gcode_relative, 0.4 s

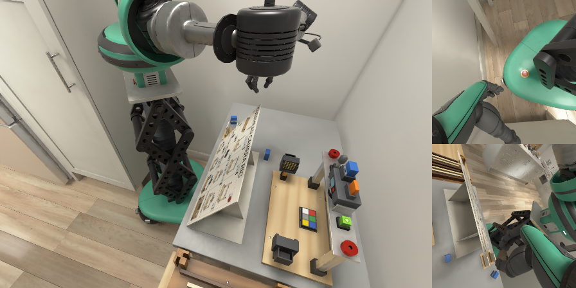R 313 -263 1139, 16 14 -98, -99 5 -15, 24, tips 15 27 125, 24 67 125, 6 67 125, -10 40 66, -21 39 59. L 70 270 516, -64 5 -76, -74 23 64, 96, tips 15 12 123, 21 -106 124, 4 -106 125, -13 -107 122, -28 -104 102. Base. Camera -77 -771 1484, 28 64 -72, 92 -38 3

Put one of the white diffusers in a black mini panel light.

T1 G91 G1 X-27.4 Y88.9 Z-6.5 A0.9 B-2.8 C-14.4 S25.1
